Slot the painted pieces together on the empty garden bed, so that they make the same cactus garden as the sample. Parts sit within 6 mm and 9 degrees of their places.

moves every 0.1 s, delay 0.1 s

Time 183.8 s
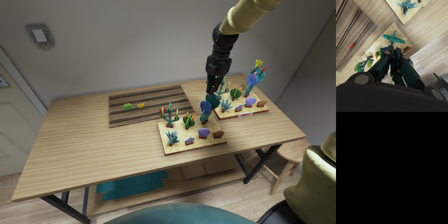C546 R545615392500600500569500427004e573468315

R492512493
R496512497
R498510499
R500510500
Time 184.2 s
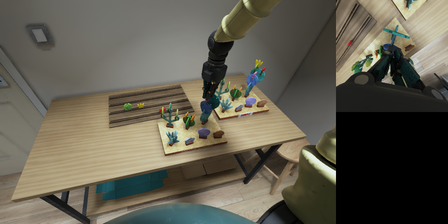C546 R543619390500600499569500428004e570469318

R500508500
R500506500
R499503500
hold
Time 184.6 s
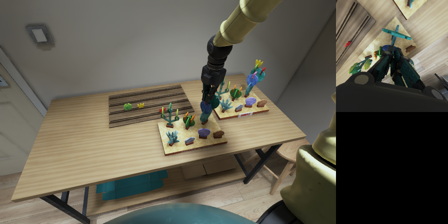C546 R543623390500600499569500428004e569470320

hold
hold
R500502499
R500504499
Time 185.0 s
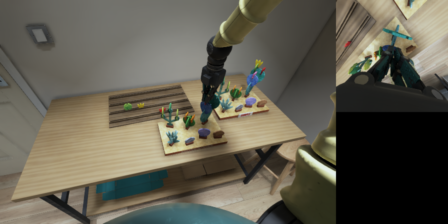C546 R543623390500600500569500428004e569471321

R500504500
R500501500500499500500
hold
hold
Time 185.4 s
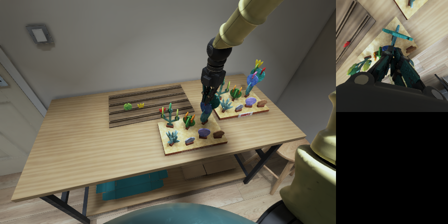C546 R543624390500600500570500428004e569471321

hold
R499500500
hold
R499500500
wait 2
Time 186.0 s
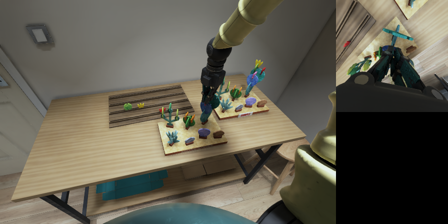C546 R542624390500600500570500428004e569471321

R499500499500500500512
hold
hold
R500499500
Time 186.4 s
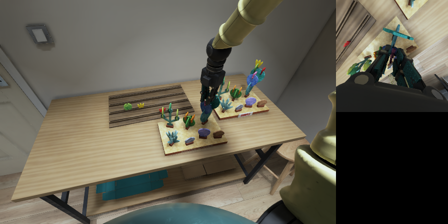C546 R542624390500600500570500428018e569471321

hold
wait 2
R499496500
R499491500
R497482501500501500500
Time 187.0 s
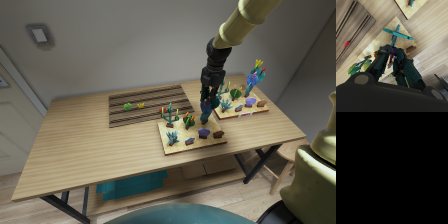C546 R542622390500600499570500428018e569470320

R492479504500502500503e501493489
R479490511500505500500e488500503
R466508518500507500509e471508519
R459522522500509500500e460514530
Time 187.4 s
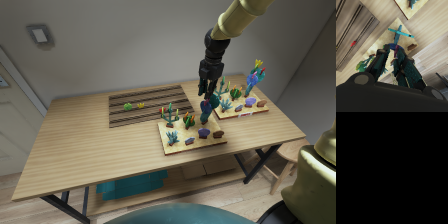C545 R536618394499600500565500424024e563470322

R459529522500511500500e458519533
R462530520500512500500e459521531
R464531519501512500500e461523529
R463533520501512501500e461525528
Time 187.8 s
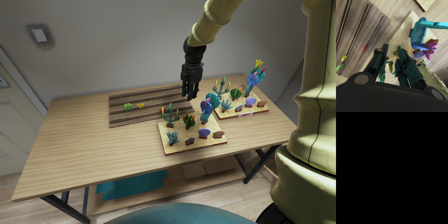C546 R519630403500600499552499415029e545479336

R461535521501513501500e459529527
R462534520501513500500e461530525
R465532519501511500500e465530522
R469529517501509501500e470528518
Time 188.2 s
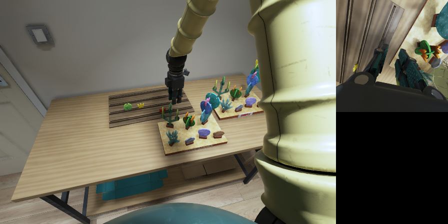C546 R501647413501600499533499406029e528492347

R474526514501507501500
R482521510501505501500
R488515506501503500500
R494509503
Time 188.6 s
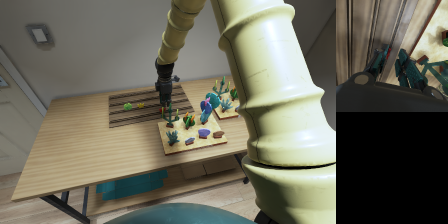C546 R493656417500600499526499403029e519501352

R498504502
hold
hold
hold
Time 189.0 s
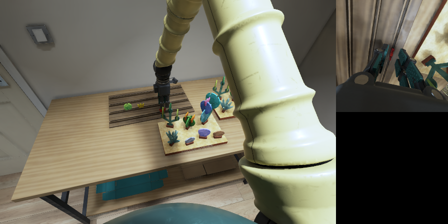C546 R491658418500600500525500403029e518502352

hold
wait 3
R501500499
hold
hold
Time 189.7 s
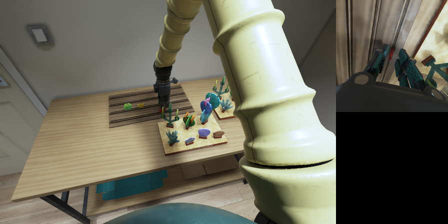C546 R492658418500600500525500403029e518502352

hold
R496504499
R494509497
R495514497
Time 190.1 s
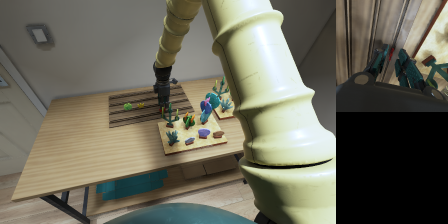C546 R490660417500600500525500403029e517504353

R497515499500501501500
R498512500
R500507499500500500500
R500503499
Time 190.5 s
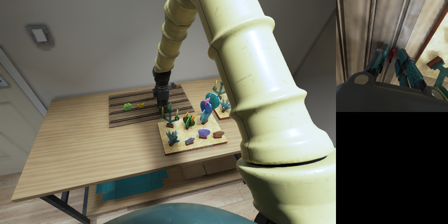C546 R490665417499600499525500403029e515507355

hold
hold
R500499500500500500471
hold
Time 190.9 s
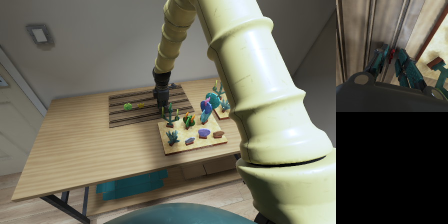C546 R490665417500600500525500403025e515507355

hold
hold
hold
R500500500
hold
